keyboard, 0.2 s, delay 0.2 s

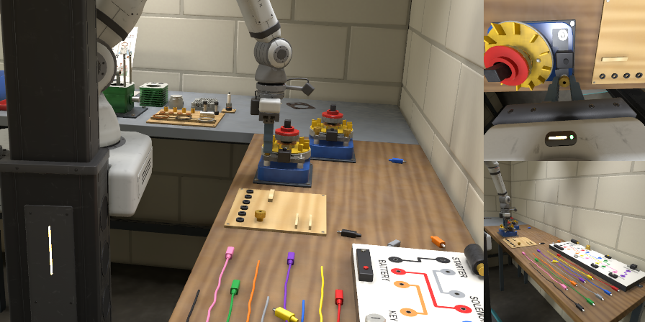R 77 392 1457, 0 100 0, -7 0 -100, 20. Base. Camera 473, 1 28 96, 100 -4 0

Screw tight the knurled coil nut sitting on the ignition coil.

> r1 e23 x20
